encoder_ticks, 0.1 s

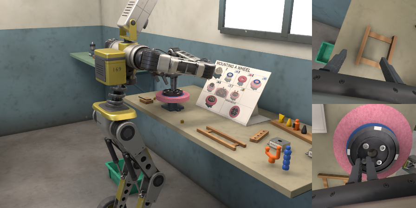R joints 76 16 -80 113 -100 101 166, 334 -3 119, 0 0 -100, -95 -32 0, 12. L joints 82 69 -96 133 -132 73 77, 417 254 94, 50 5 -87, 9 -100 0, 82. Torso joints 408. Base. Camera -749 -1562 619, 50 81 -30, 85 -52 0
2918,2235,1141,3330,911,3193,3932,12,2977,2830,951,3557,551,2880,2922,82,408,0,0,2048

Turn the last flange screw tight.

2918,2236,1143,3333,912,3195,3937,0,2977,2830,950,3558,551,2881,2922,82,408,0,0,2048
